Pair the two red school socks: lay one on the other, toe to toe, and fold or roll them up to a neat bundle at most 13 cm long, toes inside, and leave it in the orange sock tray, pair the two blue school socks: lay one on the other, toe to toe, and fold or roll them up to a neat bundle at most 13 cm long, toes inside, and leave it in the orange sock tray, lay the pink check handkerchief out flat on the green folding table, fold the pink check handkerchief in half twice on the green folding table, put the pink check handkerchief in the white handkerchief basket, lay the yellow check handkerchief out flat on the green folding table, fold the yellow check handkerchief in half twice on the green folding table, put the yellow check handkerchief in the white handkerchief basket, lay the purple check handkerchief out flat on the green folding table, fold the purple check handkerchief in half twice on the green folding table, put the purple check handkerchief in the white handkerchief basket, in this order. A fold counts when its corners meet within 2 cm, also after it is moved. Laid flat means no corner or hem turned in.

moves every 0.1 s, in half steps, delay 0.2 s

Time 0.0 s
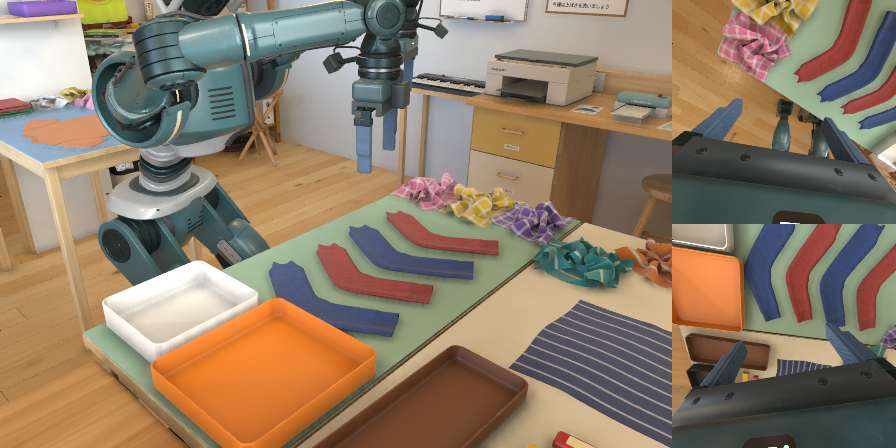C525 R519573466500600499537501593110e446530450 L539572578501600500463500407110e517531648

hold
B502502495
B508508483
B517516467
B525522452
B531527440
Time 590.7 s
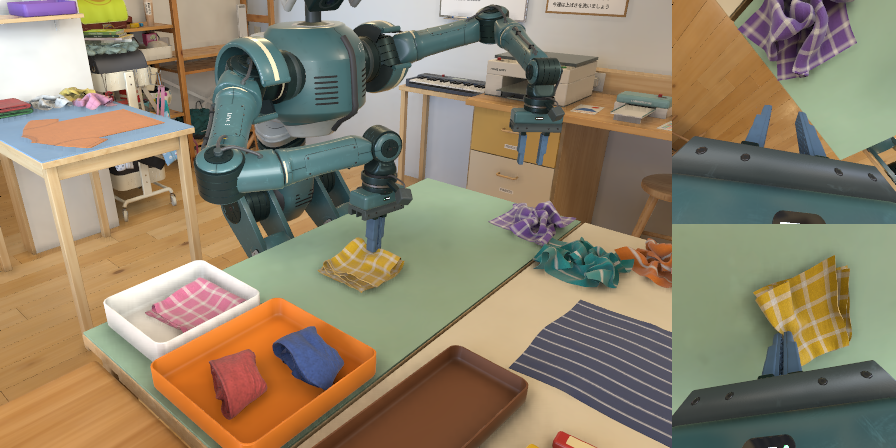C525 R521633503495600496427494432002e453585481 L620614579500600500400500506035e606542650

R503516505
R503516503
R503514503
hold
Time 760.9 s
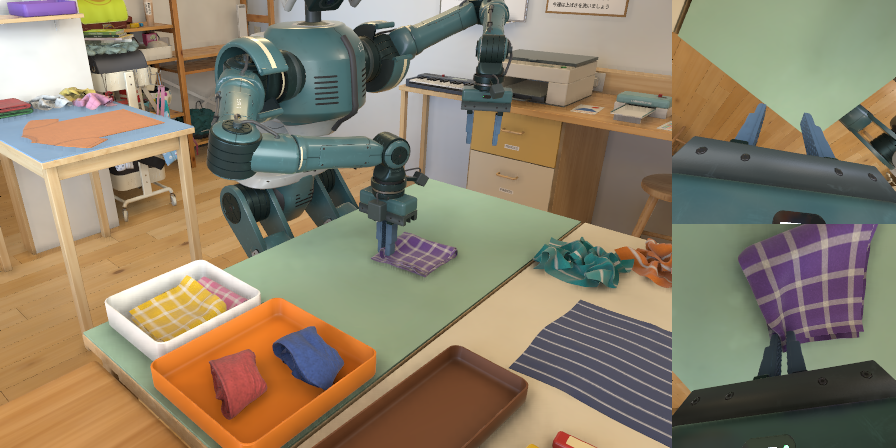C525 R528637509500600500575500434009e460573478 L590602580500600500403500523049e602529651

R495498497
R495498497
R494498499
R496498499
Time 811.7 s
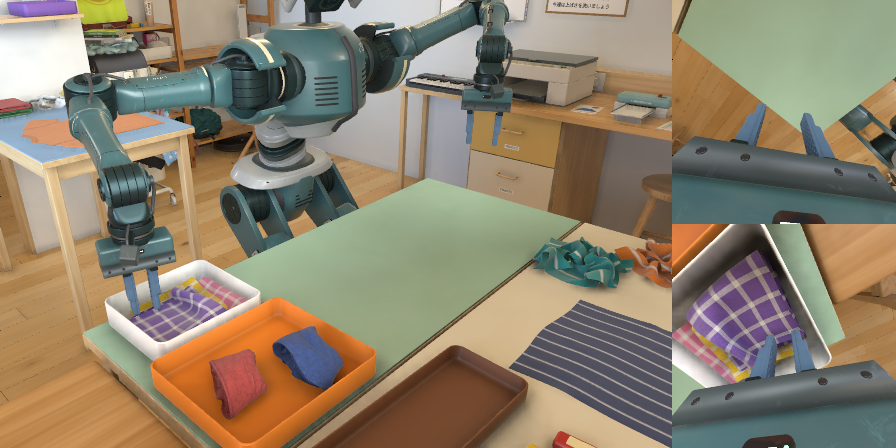C525 R424631448500600500414500449022e388560512 L590602580500600500403500523049e602530652

R497506503
R497506503
R498506501
R497506503
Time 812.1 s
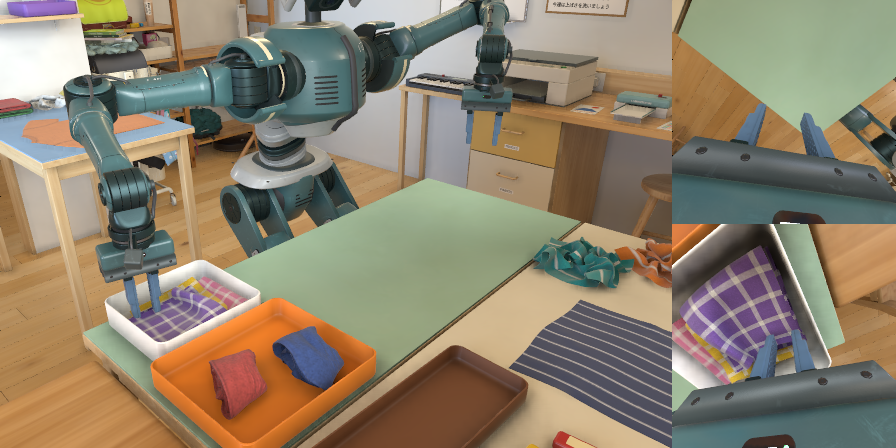C525 R424633448500600500416500446022e388560512 L590602580500600500403500523049e602530652

R499508504
R497508503
R497508503
R497506503
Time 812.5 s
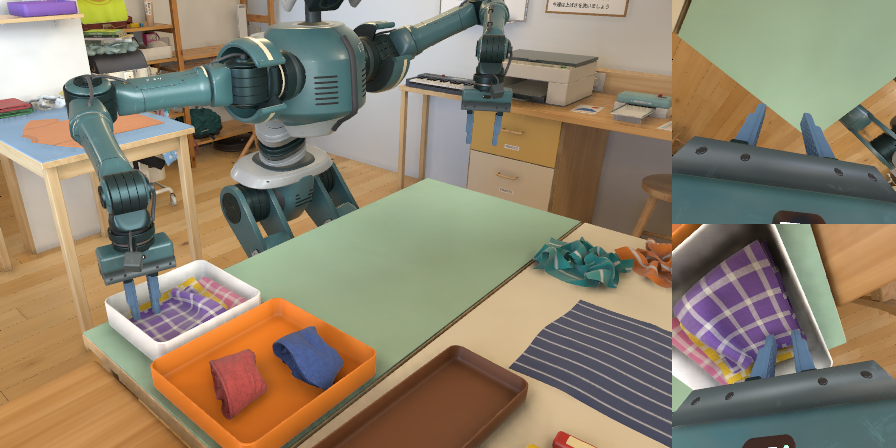C525 R423635449500600500416500446022e388560513 L590602580500600500403500523049e602530652

R497506503
R497508503500498500497
R497508503500498500508
R500508502
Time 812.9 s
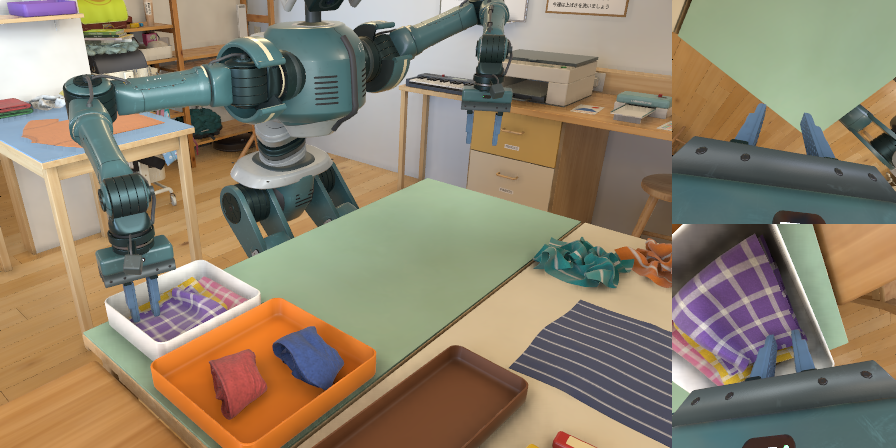C525 R423636450500600500416500446022e388560513 L590602580500600500403500523049e602530652

R500508502
hold
hold
hold
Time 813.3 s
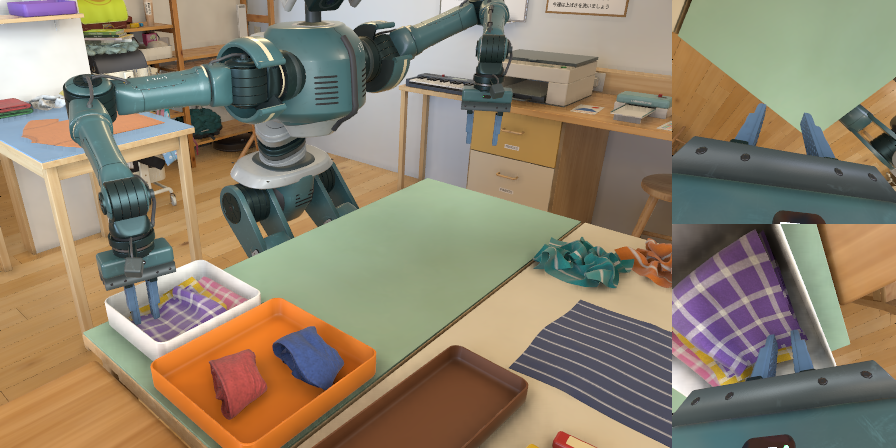C525 R422638450500600500416500446020e388560513 L590602580500600500403500523049e602530652

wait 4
R498500500
R500498500
R500494500
R500492500
R500488500
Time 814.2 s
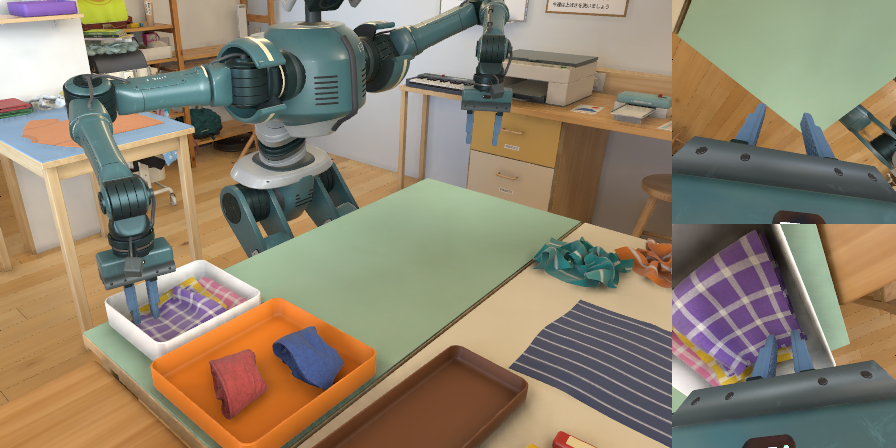C525 R422637450500600500416500446020e388560513 L590602580500600500403500523049e602530652

R500486500500502500500
R500484500502506499500
R500486500502510499503
R501486502503516497500
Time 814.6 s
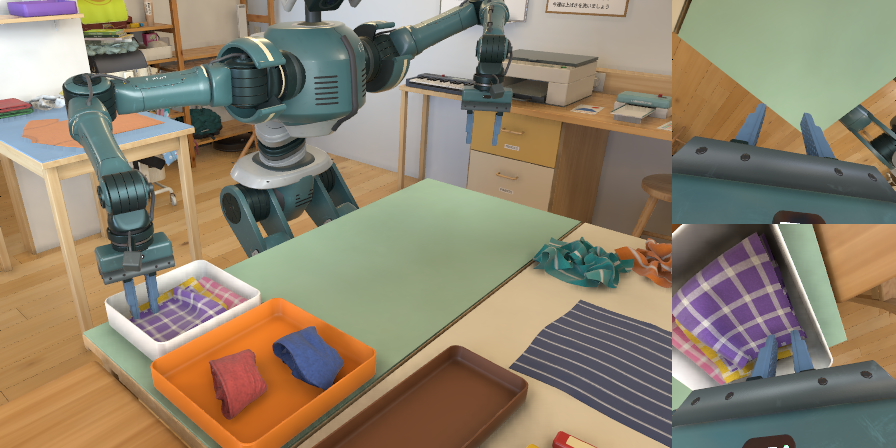C525 R422635450500600500416500446020e387560514 L590602580500600500403500523049e602530652

R503484505505518497503
R503484505505520497500
R504486507505520497500
R506484510505520497500
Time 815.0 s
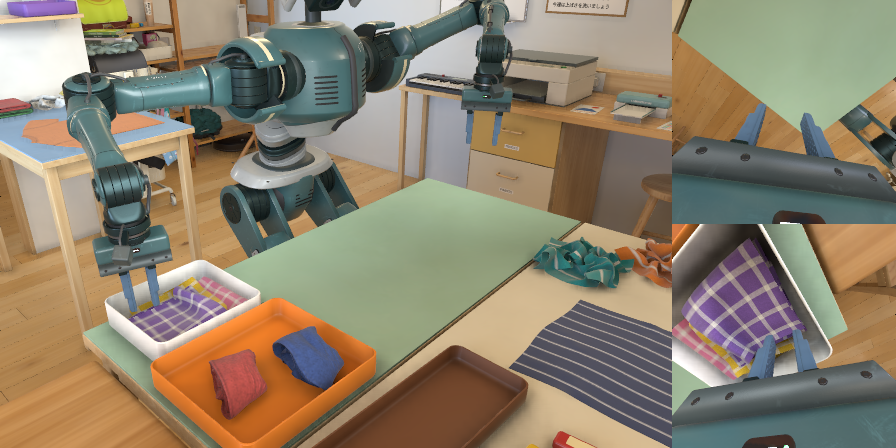C525 R423631451502600503410503457025e387560514 L590602580500600500403500523049e602530652

R506484510505520497504e497506505
R506486510505518497500e499506506
R506486510505516497500e499504504
R504488507502512499500
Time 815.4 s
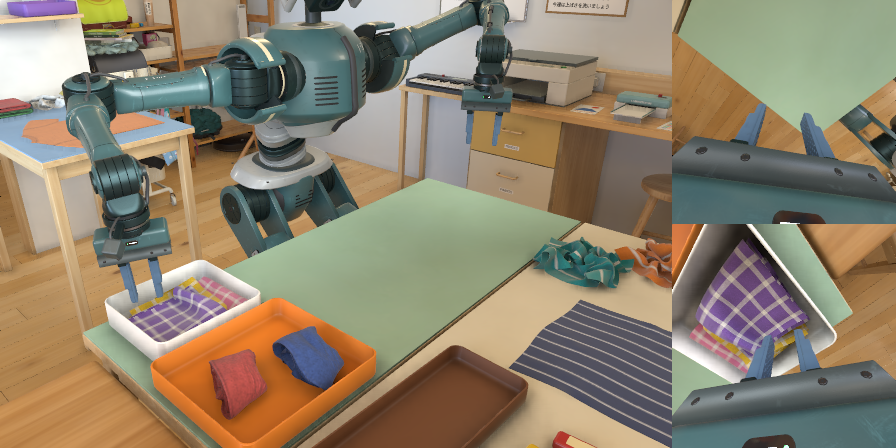C525 R424628452505600506405506470029e387560515 L590602580500600500403500523049e602530652

R502494507502510499500
hold
R502498500
hold
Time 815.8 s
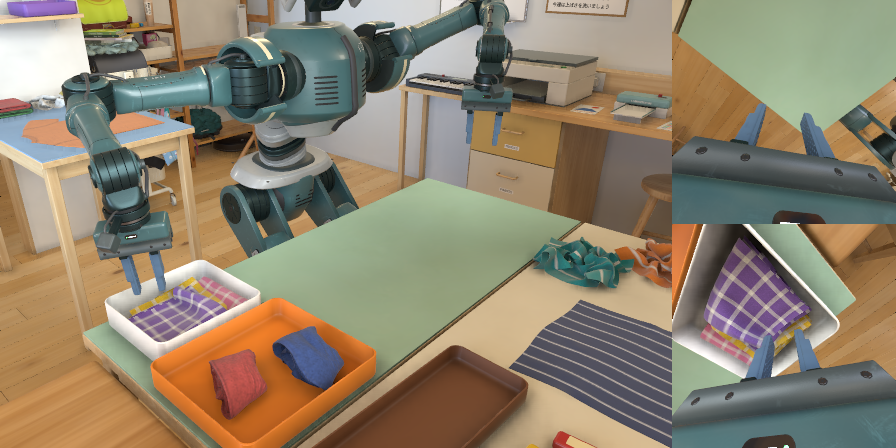C525 R424626454507599508402508480029e386560516 L590602580500600500403500523049e602530652

hold
R502502500500496498500
R502502499500492498496
R504500499500490498500
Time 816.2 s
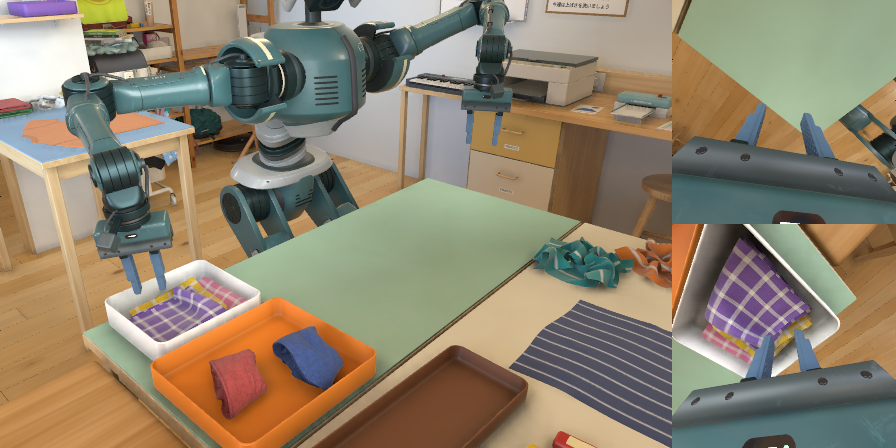C525 R425625454507599508402509480029e386560516 L590602580500600500403500523049e602530652

R506500500501488496494
R506502500499484496500
R506502500499482496495
R508502502501480496500
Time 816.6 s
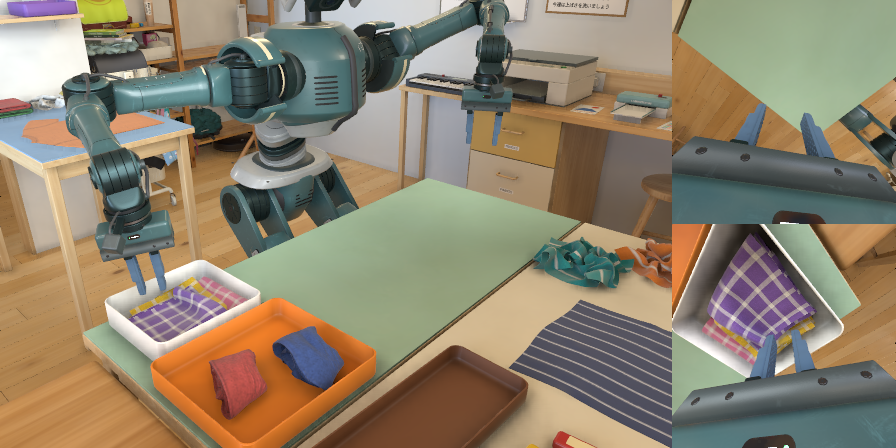C525 R426626454509599509405511471022e386560515 L590602580500600500403500523049e602530652

R510504502501478494496
R510504502501476494500
R510504502501476494496
R509506504501476494500
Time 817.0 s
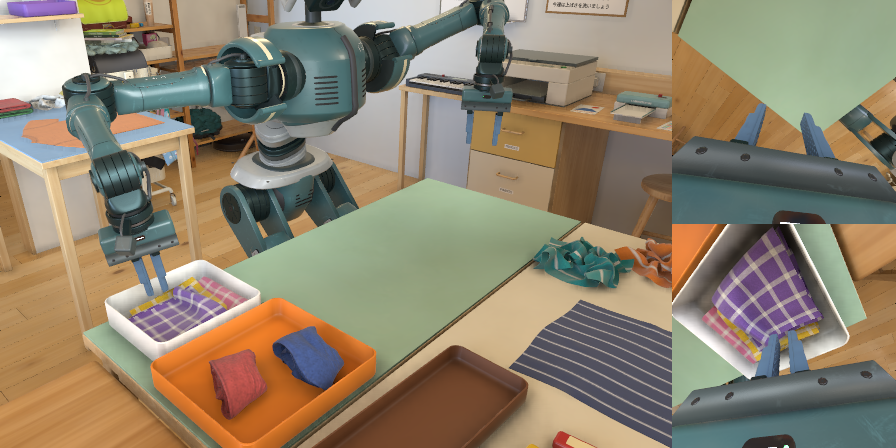C525 R428626454511599511411515457013e387560515 L590602580500600500403500523049e602530652

R509506506500478494500
R509506506500478494500
R509508506501478494500e502508500
R509510506501486496500
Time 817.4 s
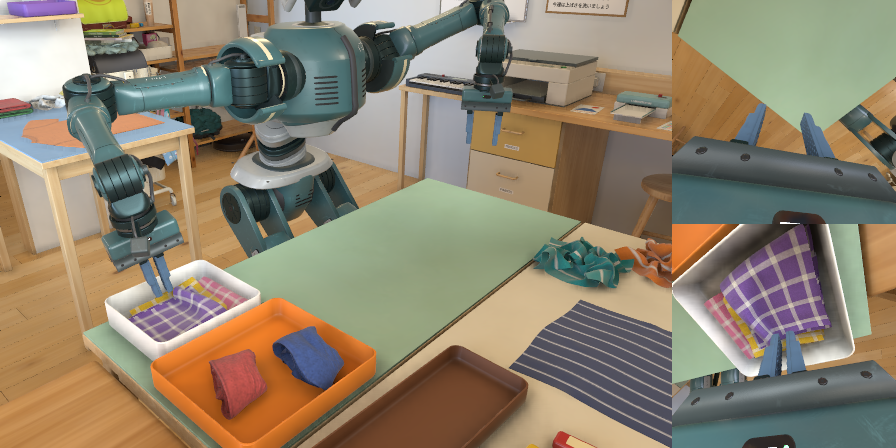C525 R430627456513598513421519442008e388560514 L590602580500600500403500523049e602530652

R508512508500494498503
R508512510500498500503
R508512510500500500495
R506510508
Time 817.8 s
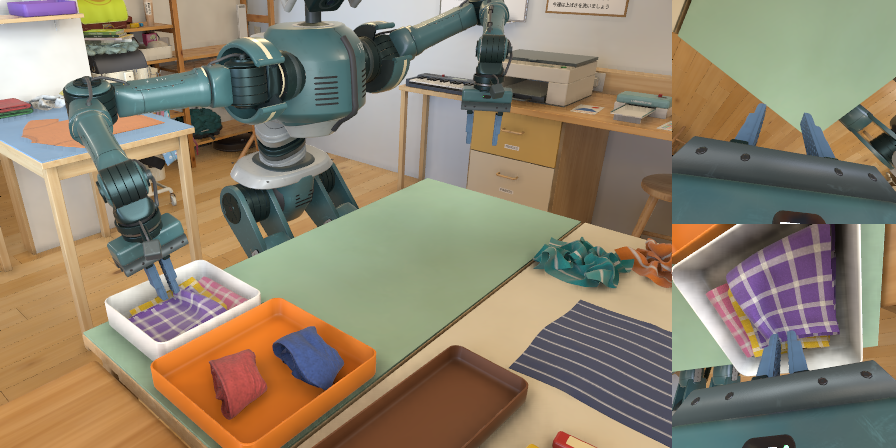C525 R432630457514598515427521435011e388561513 L590602580500600500403500523049e602530652

R506508508
R506506508
R506506508
R507506506
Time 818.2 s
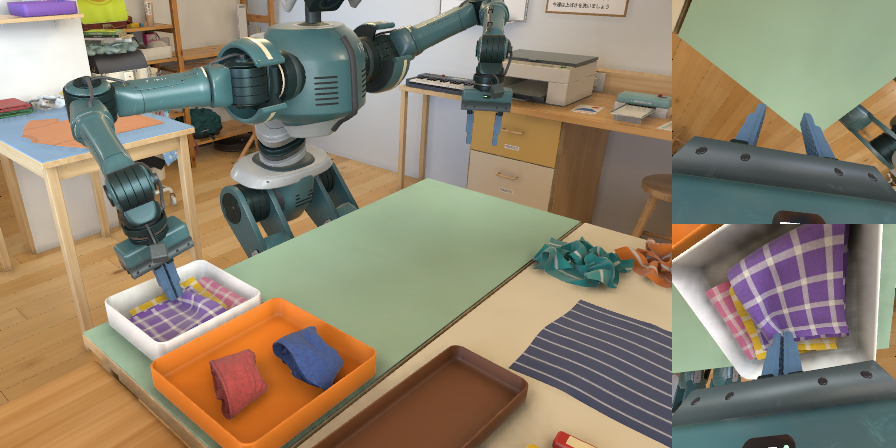C525 R433632459514598515427521435003e388561514 L590602580500600500403500523049e602530652

R507508506
R507508506
R507508506
R505506505
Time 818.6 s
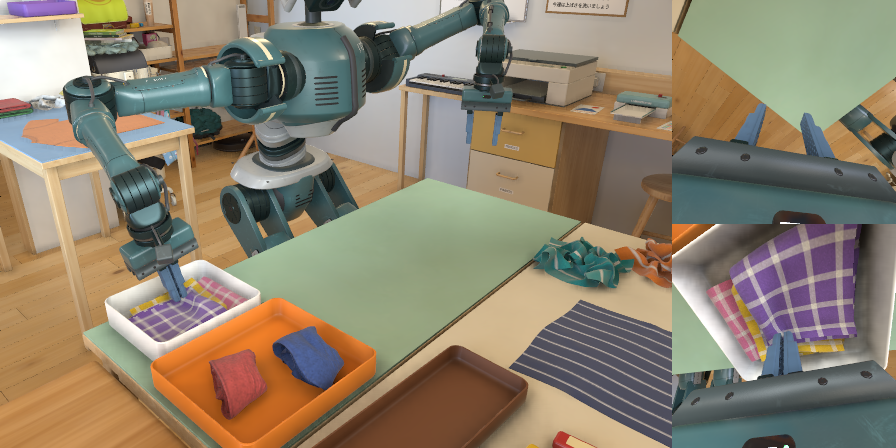C525 R434633460514598515427521435003e387561514 L590602580500600500403500523049e602530652

R503506505
R501504502
R502504500
R502502500
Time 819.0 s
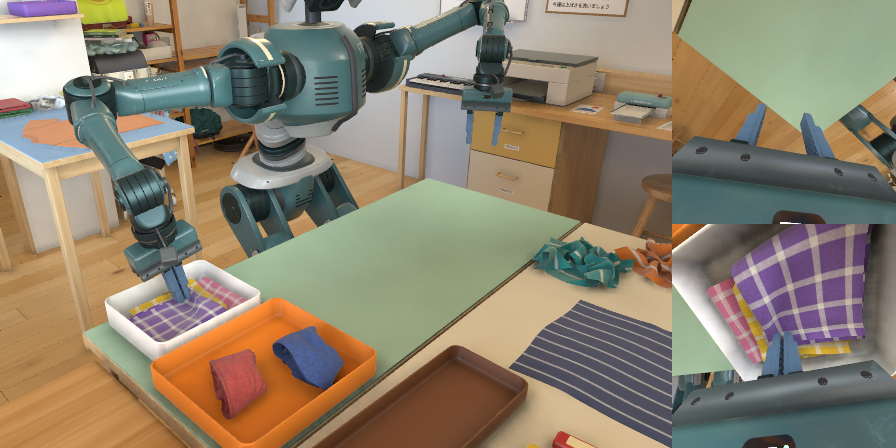C525 R435635462514598515427521435003e388561514 L590602580500600500403500523049e602530652

hold
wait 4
R500498500
R500496500
R500494500
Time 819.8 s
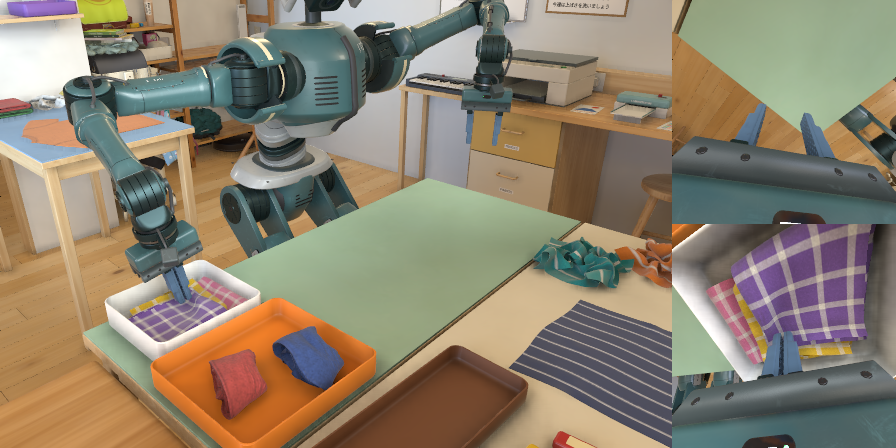C525 R436635462514598515427521435003e388561514 L590602580500600500403500523049e602530652

R500492500
R500492500
R500492500
R500492500500500500506
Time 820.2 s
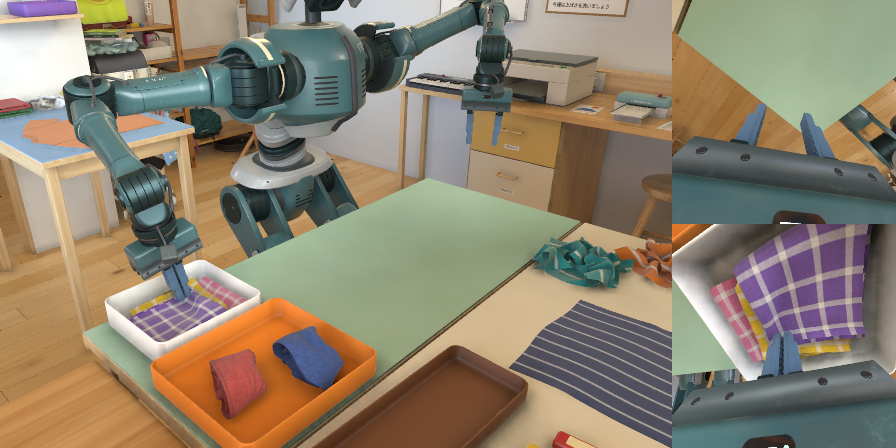C525 R436634462514598515427521435003e387561514 L590602580500600500403500523049e602530652

R500490500498500501500
R500488500497500503507
R500486500497500505500
R500482500495500505505
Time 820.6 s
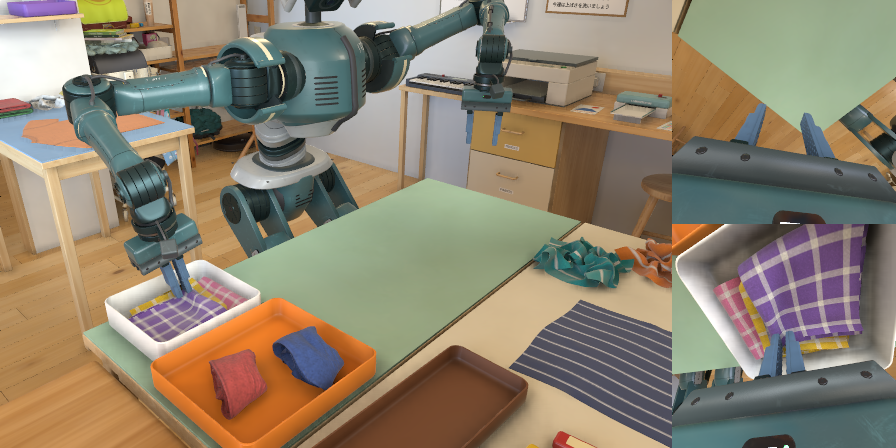C525 R436632462514598514427519435011e387561515 L590602580500600500403500523049e602530652

R500480500495500505500
R498480500495500505504
R499480498497500505500
R499482498497500503500
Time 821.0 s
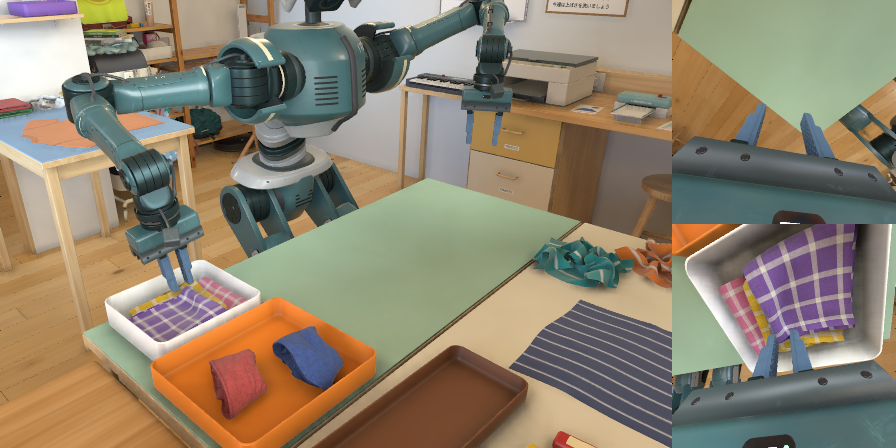C525 R436628462510599510426514434022e386560516 L590602580500600500403500523049e602530652

R500484498498500501500e500506506
R500488500498500501500
hold
R500498500500500500503
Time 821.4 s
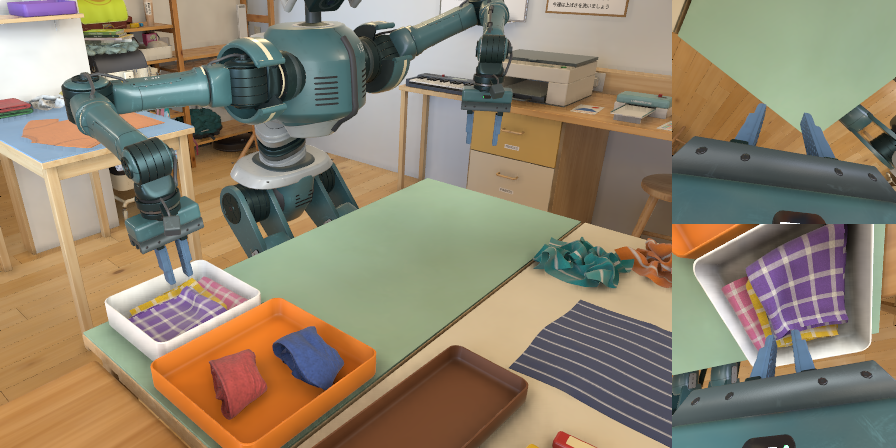C525 R435624461508599508426511434022e386560516 L590602580500600500403500523049e602530652

hold
hold
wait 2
R495494497500500502500
R489488493499502504506
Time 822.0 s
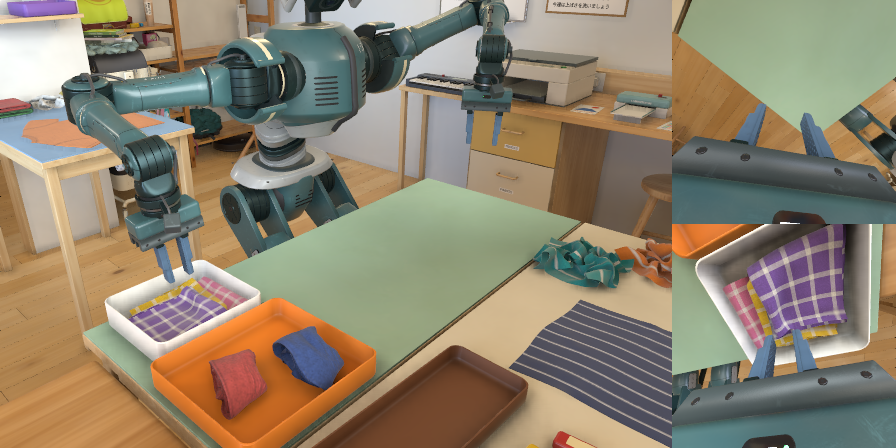C525 R435623461507599508426511434025e386561517 L590602580500600500403500523049e602530652

R484484490497504503500
R481480487497506503507
R473474483497506503500
R469472482495508503507
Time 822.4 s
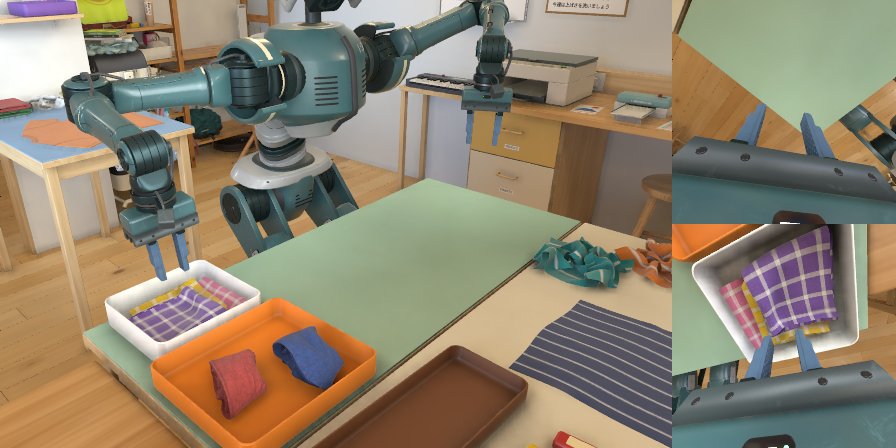C525 R433621460505600506424508435035e386560517 L590602580500600500403500523049e602530652

R468472481495508505500
R466474479495508505506
R467476477497508505500
R467476477497508505506e499504498
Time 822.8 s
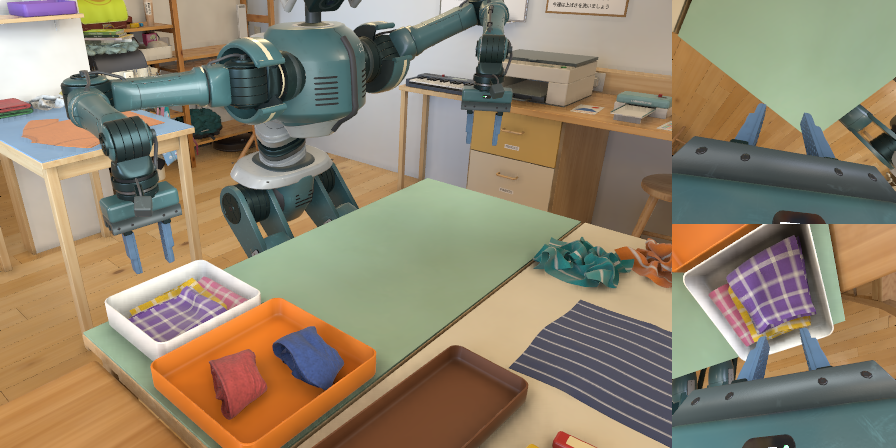C525 R427615456503600503421505439044e385560518 L590602580500600500403500523049e602530652

R467478477497506503500e501504496
R465480477498506501506e503502497
R462482478500508502500e503500495
R463482476500508500506
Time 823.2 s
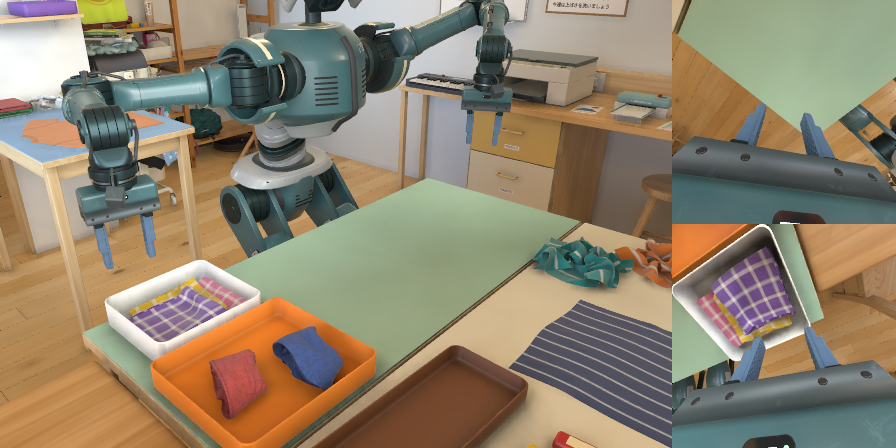C525 R419609450500600500417500444060e385560518 L590602580500600500403500523049e602530652

R463482476500506500500
R461484476500508500505
R461486476500508502500
R463486476500506502504
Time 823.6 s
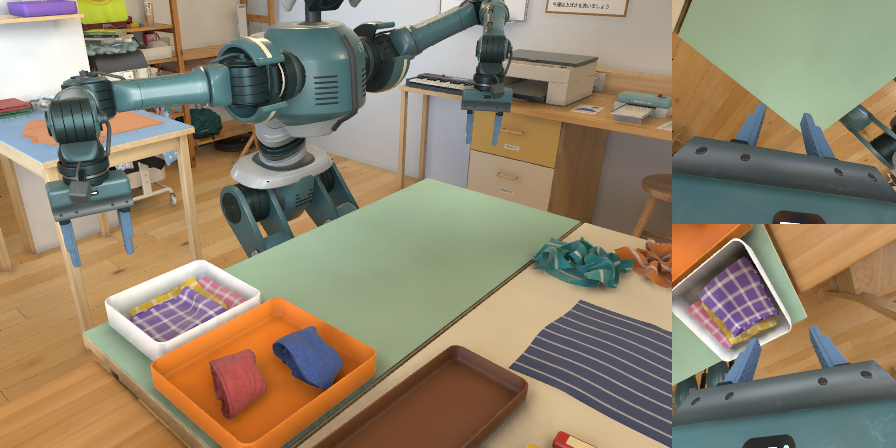C525 R410605445500600500414501449072e386560516 L590602580500600500403500523049e602530652

R467488477500506500500
R470492480500506500503
R475494485
R482496489500502502500
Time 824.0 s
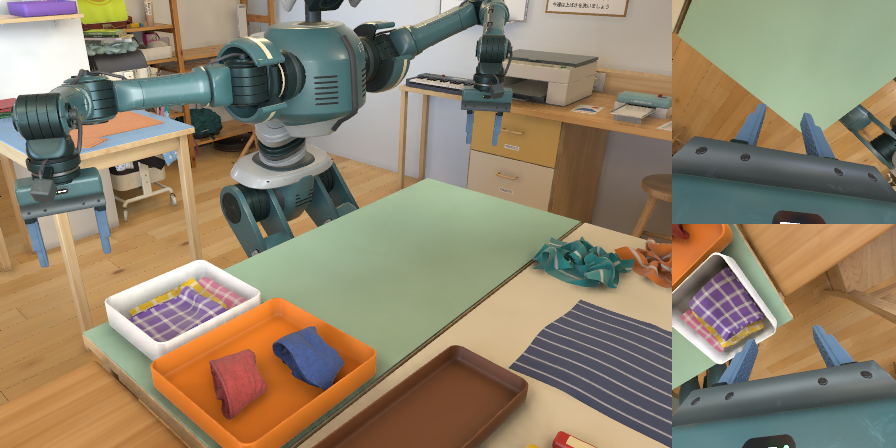C525 R403603441500600501412501453077e388559513 L590602580500600500403500523049e602530652

hold
hold
hold
hold
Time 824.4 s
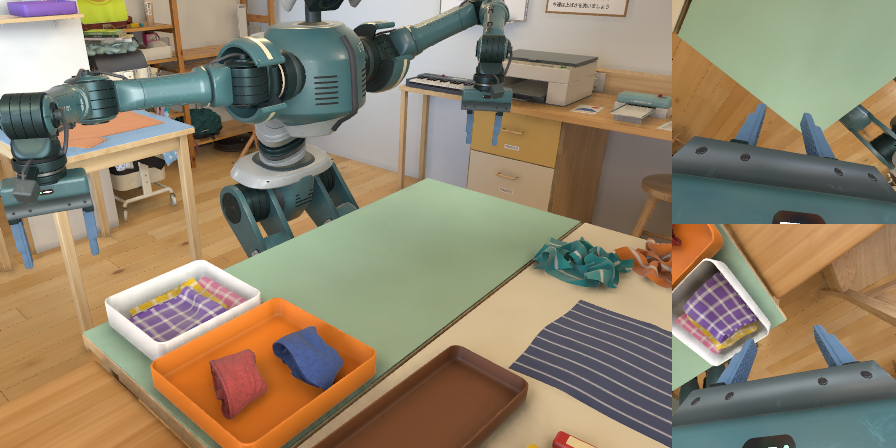C525 R400602438500600501411500455080e389559512 L590602580500600500403500523049e602530652

hold
hold
hold
hold
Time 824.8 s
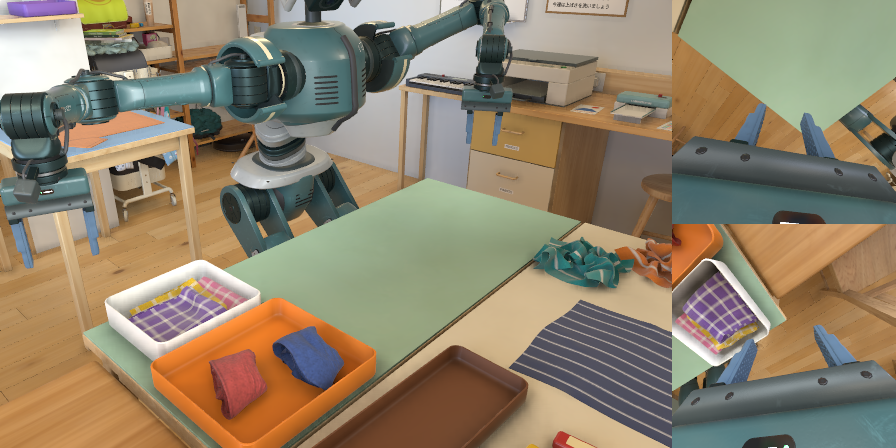C525 R400602438500600500411500455080e389559512 L590602580500600500403500523049e602530652

hold
hold
hold
hold
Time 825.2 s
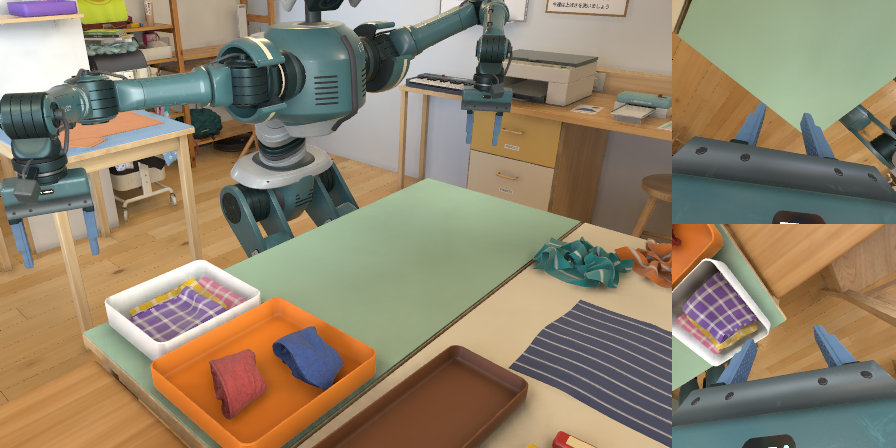C525 R400602438500600500411500455080e389559512 L590602580500600500403500523049e602530652

done
